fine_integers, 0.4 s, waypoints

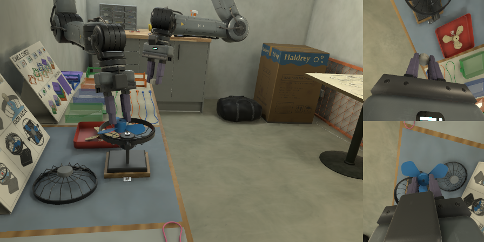R 519 8 206, 27 14 -95, 45 -89 0, 30. L 231 107 237, 17 -10 -98, -49 -87 0, 26. Base. Camera 1273 65 514, -92 13 -38, 11 99 7
51913,782,20555,-29509,-7038,-4522,2960,23078,10663,23741,29763,-7717,2953,2559,0,0,0

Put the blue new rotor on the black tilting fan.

42528,1977,20211,-28799,-9098,-4331,2,23075,10671,23743,29771,-7720,2962,49,-4,0,0
